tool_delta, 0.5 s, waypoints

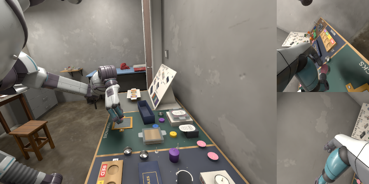R 40 -120 325, 73 5 68, 66 21 -72, 119, tips 21 -14 152, 30 130 154, 6 130 155. L -110 332 532, 33 94 -1, -8 4 100, 14, tips 24 -33 134, 26 -81 136, 9 -54 81. Camera 438, -3 34 94, 100 8 0

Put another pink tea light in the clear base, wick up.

R500499501500500500500t500500500 L495596534498500497486t500493497i501508497m500499499
